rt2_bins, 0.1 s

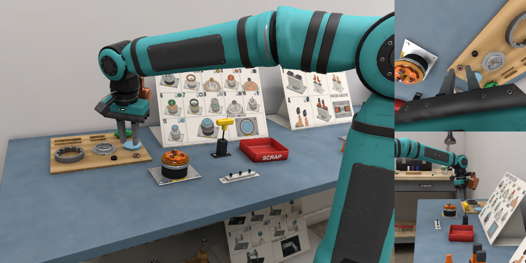R 590 240 928, 13 -12 -98, 70 71 0, 26. Camera -116 491 1258, 77 -52 -37, -53 -84 8

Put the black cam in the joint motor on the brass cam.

0 134 133 125 134 133 117 196
